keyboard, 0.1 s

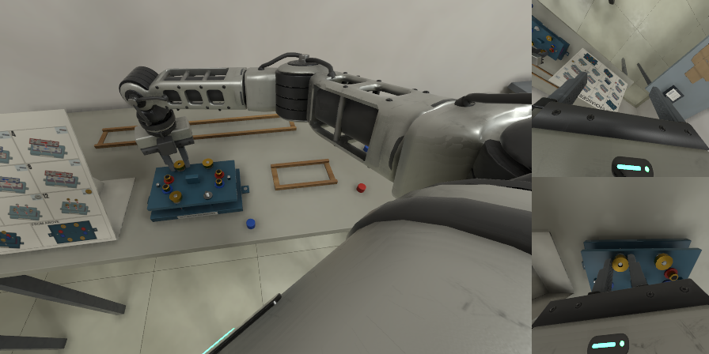R -225 427 376, 0 100 0, 94 0 34, 27. L -516 -23 8, 0 100 0, -81 0 -59, 110. Base. Head -36 52. Camera 1330, 0 79 61, 100 0 0

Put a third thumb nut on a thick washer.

R> e13 x27
